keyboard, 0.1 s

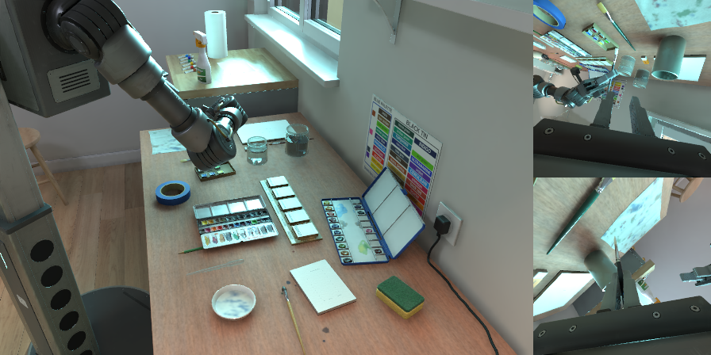R -216 642 1403, -32 53 78, -89 -46 -4, 6. L -356 564 1504, 79 47 -40, 41 9 91, 26. Base. Camera 786, 0 53 85, 100 0 0

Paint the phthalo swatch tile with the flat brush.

R> d5 r1 w1 e1 x6
